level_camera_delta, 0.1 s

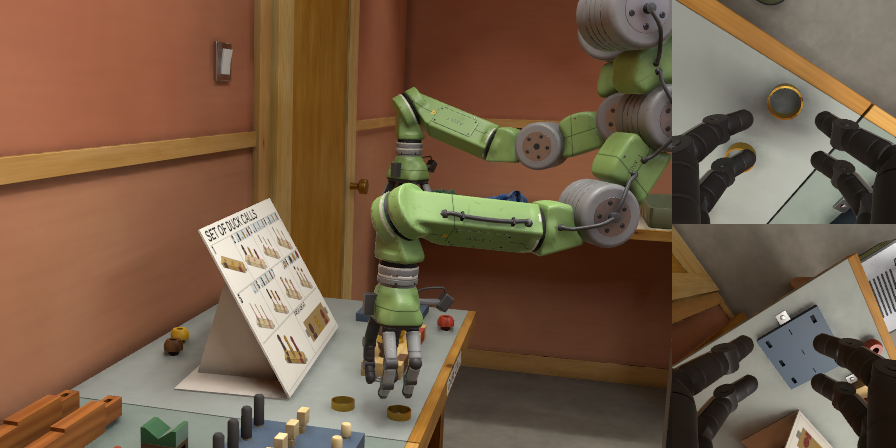R 165 282 1863, 0 100 0, 70 0 -71, 46, tips 18 -31 147, 18 31 147, -18 31 146, -18 -31 147. L 90 424 1200, -5 100 -1, 25 0 -97, 48, tips 19 32 146, 18 -32 147, -18 -32 147, -18 31 147. Base. Camera 1301, 0 15 99, 100 -3 0

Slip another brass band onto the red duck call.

R500500500500500500501t500500500i500501500m500500500r500500500 L500506500500500500499t500499500i500502500m500501500r500499500 B500500500
